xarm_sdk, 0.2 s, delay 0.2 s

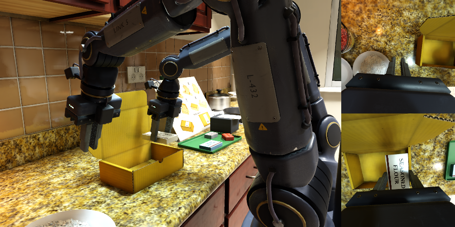R 483 -39 115, 24 -3 -97, -10 -99 0, 57. L 483 247 162, 34 -4 -94, -10 -99 0, 13. Base. Camera 5 635 341, 54 -82 -19, -84 -54 -2
right.set_servo_cartesian([482.8, -39.0, 115.2, 179.7, -13.8, -5.7])
right.set_gripper_position(442)
left.set_servo_cartesian([483.4, 247.3, 161.8, 180.0, -20.1, -5.9])
left.set_gripper_position(104)
base.move(0.0, 0.0, 0.0)

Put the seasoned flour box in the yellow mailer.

right.set_servo_cartesian([506.5, 58.8, 98.3, 179.9, -13.9, -5.6])
right.set_gripper_position(365)
left.set_servo_cartesian([483.4, 247.8, 161.6, 180.0, -20.1, -5.9])
base.move(0.0, -0.1, 0.0)
